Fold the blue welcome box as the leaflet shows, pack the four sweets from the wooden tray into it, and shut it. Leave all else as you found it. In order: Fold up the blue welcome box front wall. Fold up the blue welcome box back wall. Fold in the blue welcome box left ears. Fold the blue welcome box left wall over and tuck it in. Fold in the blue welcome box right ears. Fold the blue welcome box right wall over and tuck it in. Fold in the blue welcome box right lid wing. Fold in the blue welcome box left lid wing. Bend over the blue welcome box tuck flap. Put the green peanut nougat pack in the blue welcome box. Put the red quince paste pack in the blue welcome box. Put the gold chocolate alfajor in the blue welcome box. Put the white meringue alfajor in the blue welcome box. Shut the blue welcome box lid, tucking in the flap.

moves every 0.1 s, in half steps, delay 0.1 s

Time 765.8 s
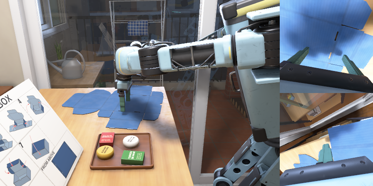C521 R485614582477597505595524481000e574572581 L485619510500600500486500401110e513546441

R576490424497500486500
R586496415497500484500
R587498409497498484500
R587496409495498484500e525510508
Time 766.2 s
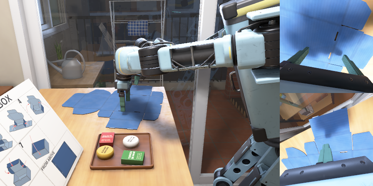C521 R501612566486599503597514482000e581577582 L485618510500600500486500401110e514546441

R589496409495498484500e518484525
R587498409497498484500e508466531
R585502411497498484500e498460528
R576514422495500486500e499478516
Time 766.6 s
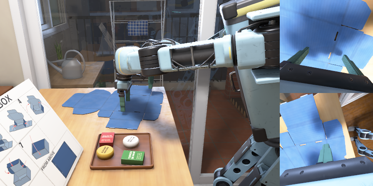C521 R520611546497600501599503483000e584571588 L485618510500600500486500401110e514546441

R565526437495500490500e506504502
R546530452
R528528468
R513518485
